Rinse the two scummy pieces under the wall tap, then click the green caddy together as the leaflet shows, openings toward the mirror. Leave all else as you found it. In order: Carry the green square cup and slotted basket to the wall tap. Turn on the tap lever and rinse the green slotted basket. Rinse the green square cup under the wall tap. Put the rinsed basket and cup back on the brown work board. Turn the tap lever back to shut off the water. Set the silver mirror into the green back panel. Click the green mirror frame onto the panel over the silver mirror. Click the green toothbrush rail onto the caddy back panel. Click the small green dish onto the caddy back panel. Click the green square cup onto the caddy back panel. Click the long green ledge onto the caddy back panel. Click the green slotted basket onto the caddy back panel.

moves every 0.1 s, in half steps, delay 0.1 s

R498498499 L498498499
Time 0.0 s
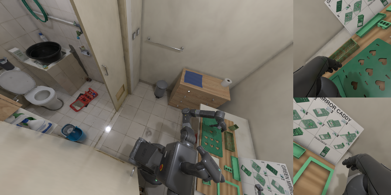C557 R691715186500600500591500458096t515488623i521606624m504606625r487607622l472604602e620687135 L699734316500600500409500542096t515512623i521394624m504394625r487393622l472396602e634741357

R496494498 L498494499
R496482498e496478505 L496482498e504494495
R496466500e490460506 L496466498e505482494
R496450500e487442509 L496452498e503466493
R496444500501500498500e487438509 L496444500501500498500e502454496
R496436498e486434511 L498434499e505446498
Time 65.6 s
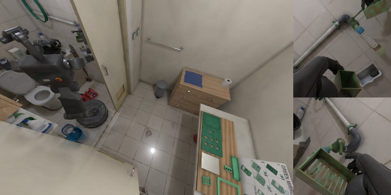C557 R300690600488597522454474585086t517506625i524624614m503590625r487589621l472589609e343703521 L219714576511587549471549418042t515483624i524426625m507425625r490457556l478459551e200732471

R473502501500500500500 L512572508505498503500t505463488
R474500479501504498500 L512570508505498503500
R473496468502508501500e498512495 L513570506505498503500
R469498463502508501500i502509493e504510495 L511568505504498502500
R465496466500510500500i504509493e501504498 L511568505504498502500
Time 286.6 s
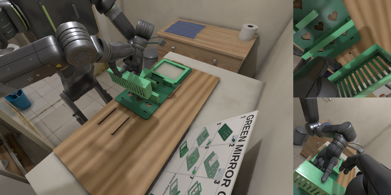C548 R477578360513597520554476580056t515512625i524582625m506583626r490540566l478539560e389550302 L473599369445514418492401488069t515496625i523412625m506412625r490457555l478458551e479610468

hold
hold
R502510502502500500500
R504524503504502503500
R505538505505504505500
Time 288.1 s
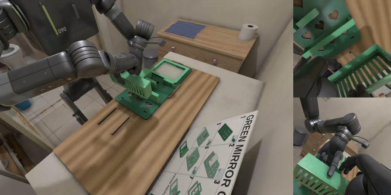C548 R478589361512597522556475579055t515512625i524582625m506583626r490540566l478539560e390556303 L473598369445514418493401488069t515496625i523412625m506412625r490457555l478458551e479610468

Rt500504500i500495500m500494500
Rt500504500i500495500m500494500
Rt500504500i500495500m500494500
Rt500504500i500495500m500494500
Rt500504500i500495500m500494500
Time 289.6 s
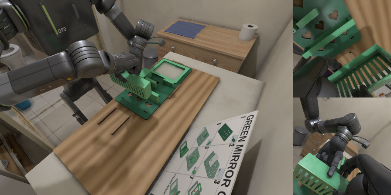C548 R478588362512597522556475579032t515521624i523569626m506568626r490540561l479539556e390556303 L473598369445514418493401488069t515496625i523412625m506412625r490457555l478458551e480610468

Lt500480499i499511500m501510499
Rr500501498l500501498 Lt500493500i500504500m500503500
Lt500501500i500499500m500499500
Lt500501500
Rr500501498l500501498 Lt500501500i500498500m500498500
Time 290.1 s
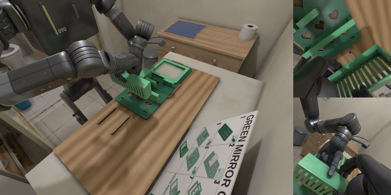C548 R478588361512597522556475579032t515521624i523569626m506568626r490541558l478540553e390556303 L473598369445514418493401488073t515498624i524410625m506411625r490457555l478458551e480610468

Lt500502500i500498500m500498500
Lt500505500i500494500m500493500r500501501l500501501
Ri499485495r499502499 Lt500510500i500489500m500489500r500501502l500500503
Lt500507500i500491500r500502506l500501503
Lr500501504l501502506
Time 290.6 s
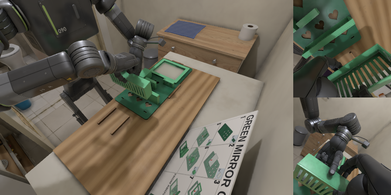C548 R478589361512597522556475579032t515521624i523569625m506568626r490542556l478541551e390556303 L473598369445514418493401488087t515505624i524403626m506403625r490458557l478459552e479610468

L501498504r500501507
L513496522l500500503
L530492545500502498500r500501503l501500502
L549486569500510488500r500500502
R499500504 L560484579501520478500
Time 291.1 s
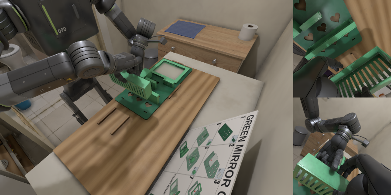C548 R478589361512597522556475579032t515521624i524568625m506568626r490543556l478541551e390556303 L477598374445515418492401488095t515508624i524398625m506398625r490460565l478461559e482608474

R499516506496502501500 L563482573501532464500l500500501
R499536508494502503500 L557484556502542456500e571434544
R496562514489504505500 L552484548503546450500e569428538
R496578516487506506500 L548486545503546448500e565424539
R496582518487506506500 L546486545503546448500e553428538
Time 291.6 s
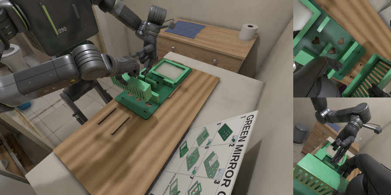C548 R478597363510598517558480579032t515521624i524568625m506568626r490543556l478541551e391558304 L490595390431536437458410494095t515508624i524398625m506398625r490459566l478461560e496594485

R496572514487504504500 L546486545503546450500e542436532
R498556512492504503500 L546484545503546450500
R499542508494504503500 L544484545503548450500
R497522504496502501500 L542486544501548450500
L542486546501548450500
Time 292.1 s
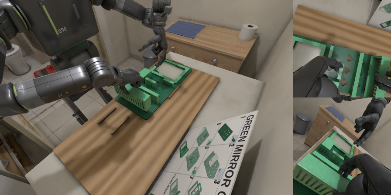C548 R478612365507599510562488578032t515521624i524568625m506568626r490543556l478541551e393561306 L501593401433564462428431512095t515508624i524398625m506398625r490459566l478461560e503583491

L542486546503546448500
L540484546503546448500
L540486546503546448500
L538488546501546450500
L538488546501546450500
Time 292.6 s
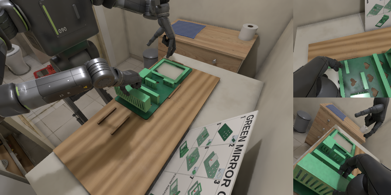C548 R478613366506599508562489578032t515521624i524568625m506568626r490543556l478541551e393561306 L513591414459590489417468545095t515508624i524398625m506398625r490459566l478461560e503573503

L538488546503546450500e479470564
L532490543502542454500e475470561
L529492538502536460500
L520494529502526470500
L513494520501518478500
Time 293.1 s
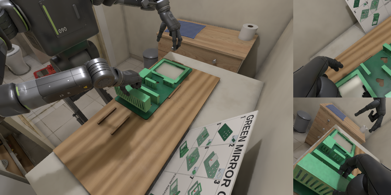C548 R478613366506599508562489578032t515521624i524568625m506568626r490543556l478541551e393561306 L523590425493600499430496571095t515508624i524398625m506398625r490459566l478461560e498565518

L505496509502510488500
hold
hold
L498498500500500500500
hold
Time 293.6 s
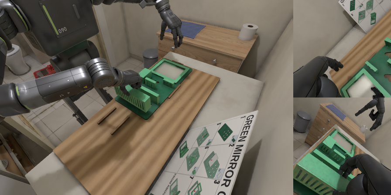C548 R478613366506599508562489578032t515521624i524568625m506568626r490543556l478541551e393561306 L525589427500600501434500576095t515508624i524398625m506398625r490459566l478461560e497563520

hold
hold
hold
R496498497 L496498497
hold
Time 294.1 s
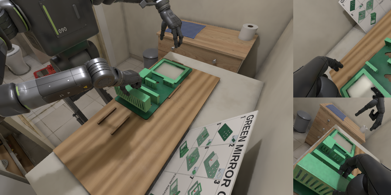C548 R478613366506599508562489578032t515521624i524568625m506568626r490543556l478541551e393561306 L525589427500600500435500576095t515508624i524398625m506398625r490459566l478461560e497563520

hold
L496496499
hold
hold
R498508500t504532490
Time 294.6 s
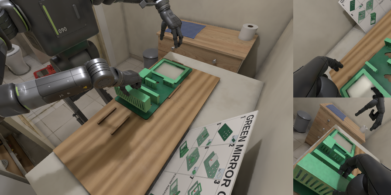C548 R478613365506599508562489578032t515521624i524568625m506568626r490543556l478541551e393561306 L525589427500600500435500576095t515508624i524398625m506398625r490459566l478461560e497563520

R498518502498500502500e506500503
R497522504
R499518504
R498512502500498500500
hold
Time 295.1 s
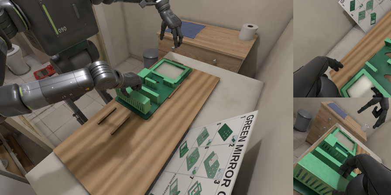C548 R478617366506600507562491578032t516521625i524568625m506568626r490543556l478541551e394563306 L525589427500600500435500576095t515508624i524398625m506398625r490459566l478461560e497563520

hold
hold
hold
R498498498500498500500
R499500496498496500500
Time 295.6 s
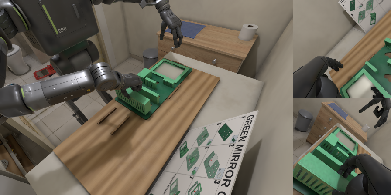C548 R478617366505600507561491579032t516521625i524568625m506568626r490543556l478541551e394563306 L525589427500600500435500576095t515508624i524398625m506398625r490459566l478461560e497563520

R498504498
R498508500
R498510500t502533490m499485494
R496510499
R496510499
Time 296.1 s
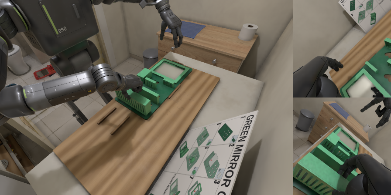C548 R478619365505600507560492580032t516521625i524568625m506568626r490543556l478541551e395564307 L525589427500600500435500576095t515508624i524398625m506398625r490459566l478461560e497563520

R496510499
R498510500
R496514499
R498498500
hold
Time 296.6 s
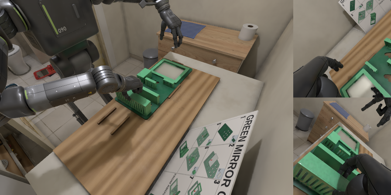C548 R478621365505600506560492580030t516522624i524568625m506566625r490543556l478541551e395565307 L525589427500600500435500576095t515508624i524398625m506398625r490459566l478461560e497563520

hold
hold
hold
hold
R498498500500500500500
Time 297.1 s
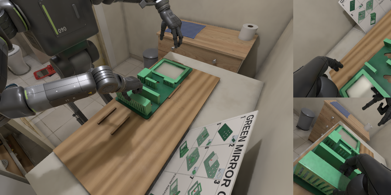C548 R478621365504600506560493580028t516523624i524567625m506564625r490543556l478541551e395564307 L525589427500600501435500576095t515508624i524398625m506398625r490459566l478461560e497563520

hold
Rt502530490i498486496m500490496
hold
Rt502528490i498487496
Rt501514497i499494499m500496499
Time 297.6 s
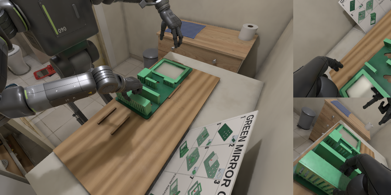C548 R477621364504600505560494580026t516524624i524567624m506563624r490543556l478541551e395564307 L525589427500600500435500576095t515508624i524398625m506398625r490459566l478461560e497563520

Rt500499500i500499500m499500500
Rt500499500i500501500m500501500
R499496504t500499500i500501500m500501500
Rt500499500i500502500m500502500
Rt500498500i500503500m500503500
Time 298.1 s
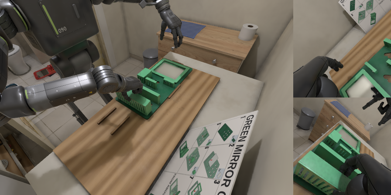C548 R478621365504600505560493580031t516521624i524569625m506565625r490543556l478541551e395564307 L525589427500600500435500576095t515508624i524398625m506398625r490459566l478461560e497563520

Rt500492500i500510500m500513500r500499502l501498502
Rt500490500i500512500m500519499r500498506l501498505
Rt500493500i500508500m501515499r500499505l501498505
Rt500498500m501505500r500499503
Rm500499501r500498504l500500502
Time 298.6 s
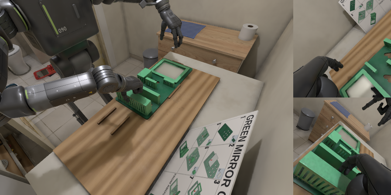C548 R478621365504600506560493580056t515511624i524580625m506584624r490541561l479539556e395564307 L525589427500600500435500576095t515508624i524398625m506398625r490459566l478461560e497563520

Rl500500502
R498490500502500498500m500498500
R498476502i500501500m500499500r500500502l501500502
R490464499495500503500r500501501
R479458491484502514500r500501501
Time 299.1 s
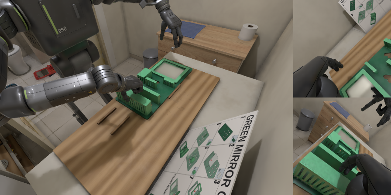C548 R478618365505600507560492580054t515512624i524581625m506581625r490539565l479539559e395563307 L525589427500600500435500576095t515508624i524398625m506398625r490459566l478461560e497563520

R468466485475504521500
R466478485473506522500
R471496488477504517500
R485510492
R492514497495500503500
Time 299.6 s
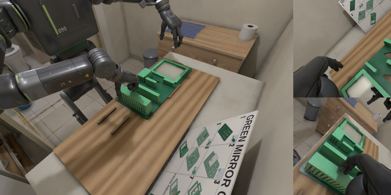C548 R471613362491599488562515577054t515512624i524581625m506581625r490540566l479539559e398554306 L525589427500600500435500576095t515508624i524398625m506398625r490459566l478461560e497563520

hold
R498500500
hold
hold
R498500500
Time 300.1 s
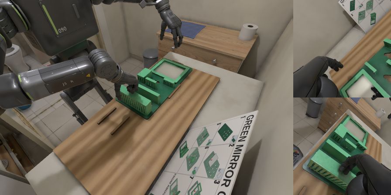C548 R471615362490599488562516577054t515512624i524581625m506581625r490540566l479539559e398555306 L525589427500600500435500576095t515508624i524398625m506398625r490459566l478461560e497563520

R496504499
R496510499
R496514499
R496516497
R496522497i500501501
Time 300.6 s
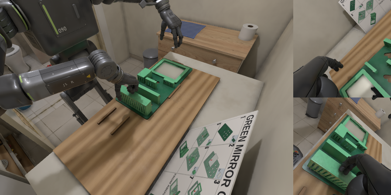C548 R471616362491599488562515577053t515512624i524580625m506580625r490540566l479539559e398556306 L525589427500600500435500576095t515508624i524398625m506398625r490459566l478461560e497563520

R497524495
R495526493m500503501
R495526493i500504501
R493528493i499506501m501504501
Rm501505501
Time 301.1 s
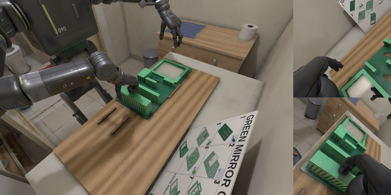C548 R472616362492599490562513577051t515512624i524577625m506579625r490540566l479539559e398557306 L524589427500600500435500576095t515508624i524398625m506398625r490459566l478461560e497563520

R493530493i499508502
Rm501506502
Ri500509502
Ri500510501m500506502
Ri500511501
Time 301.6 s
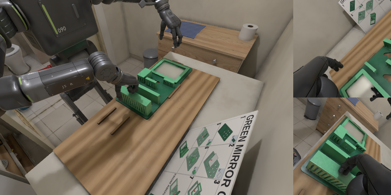C548 R472616363493599490562512577051t515512624i524577625m507580625r490540566l479539559e397557306 L524589427500600500435500576095t515508624i524398625m506398625r490459566l478461560e497563520

Ri500512501m500506502
Ri500513501
R495514493m500507501 L494496503
R495488493i500514500 L482490516
R482458481495510505500 L473486522
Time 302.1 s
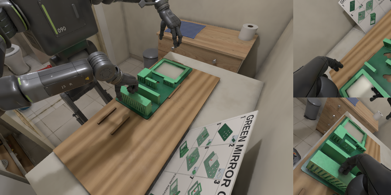C548 R471616362492599490562513577055t515512624i523580626m506583626r490540566l479539559e397556306 L523589428501600500435500576095t515508624i524398625m506398625r490459566l478461560e496561522

R461428462498528500500i500507499m500502500 L469484522
R430422436501546496500i500494500m500496500 L473486517
R405432416503560492500i500491500m500495499
R394446405503568492500i500492500e335466481
R393450400503572490500e325464498
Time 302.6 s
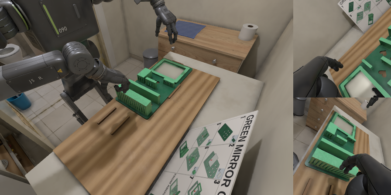C548 R458602349491599493583511555056t515512624i523584626m507583625r490540566l479539559e371548299 L519586432501600500435500576095t515508624i524398625m506398625r490459566l478461560e493553527

R402454408505568493500m500499500 L500500500
R414460421505558495500
R434466438503546496500
R450474453501534496500
R468486469502522498500
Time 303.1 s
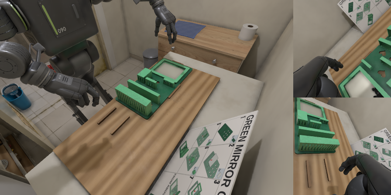C548 R439593331495600499599505512054t515512624i523581626m506581625r490540566l479539559e343543303 L518586432500600500435500576095t515508624i524398625m506398625r490459566l478461560e493553527

R486494484
hold
hold
hold
hold
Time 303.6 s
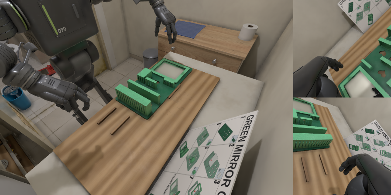C548 R435591327496600501600504502054t515512624i523581626m506581625r490540566l479539559e337542305 L518586432500600500435500576095t515508624i524398625m506398625r490459566l478461560e493553527

R500498500
L502500500
R502500498
L502500500500498500500
hold
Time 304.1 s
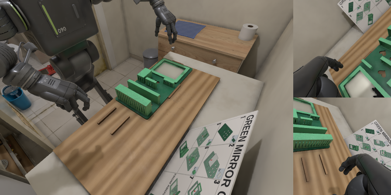C548 R435591327496600501600504503054t515512624i523581626m506581625r490540566l479539559e337542305 L519587432500600500435500576095t515508624i524398625m506398625r490459566l478461560e493553527

hold
hold
hold
hold
hold
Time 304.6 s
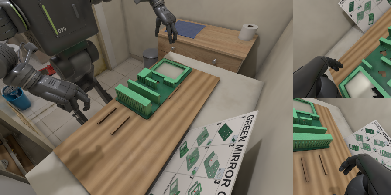C548 R435591327496600501600504503054t515512624i523581626m506581625r490540566l479539559e337542305 L519587432500600500434500575095t515508624i524398625m506398625r490459566l478461560e493553527

hold
hold
hold
hold
hold
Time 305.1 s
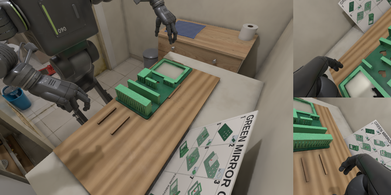C548 R435591327496600501600504503054t515512624i523581626m506581625r490540566l479539559e337542305 L519587432500600500434500575095t515508624i524398625m506398625r490459566l478461560e493553527

hold
hold
hold
hold
hold
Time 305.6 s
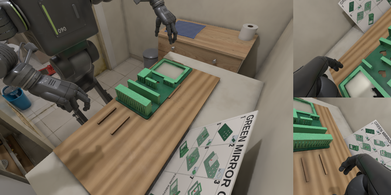C548 R435591327496600501600504503054t515512624i523581626m506581625r490540566l479539559e337542305 L519587432500600500434500575095t515508624i524398625m506398625r490459566l478461560e493553527

done
